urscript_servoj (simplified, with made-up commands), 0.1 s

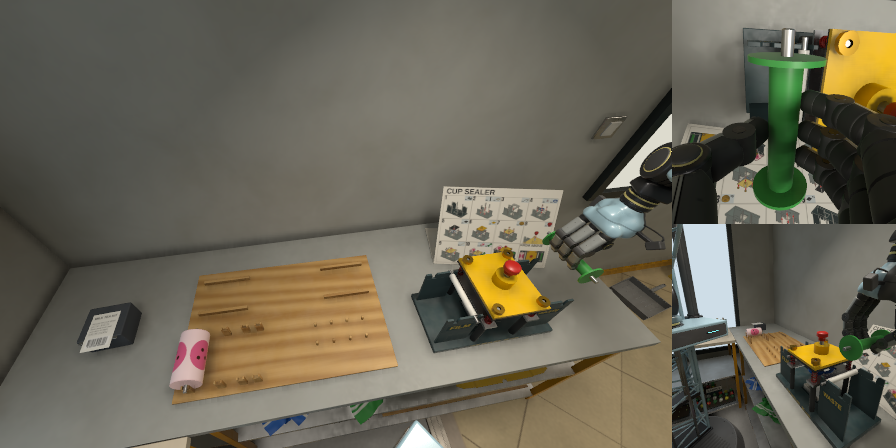R joints 11 44 33 78 -14 72 -125, 785 155 295, -17 11 -98, -81 55 21, 24, tips 0 -25 176, 30 21 178, 0 22 178, -30 22 178. Torso joints 545. Base. Head 46 46. Camera -3 261 897, 48 50 -72, 72 -70 0
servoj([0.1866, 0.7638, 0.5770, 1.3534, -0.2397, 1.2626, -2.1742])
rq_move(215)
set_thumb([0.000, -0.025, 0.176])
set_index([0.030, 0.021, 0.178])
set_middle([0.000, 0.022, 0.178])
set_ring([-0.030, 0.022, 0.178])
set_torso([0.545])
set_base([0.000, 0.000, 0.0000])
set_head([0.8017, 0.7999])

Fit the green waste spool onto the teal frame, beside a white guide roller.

servoj([0.1809, 0.7828, 0.5677, 1.3659, -0.2537, 1.2291, -2.1700])
rq_move(241)
set_thumb([0.000, -0.017, 0.173])
set_index([0.030, 0.016, 0.177])
set_middle([0.000, 0.019, 0.177])
set_ring([-0.030, 0.016, 0.176])
set_base([0.000, 0.000, 0.0001])
set_head([0.7997, 0.8001])
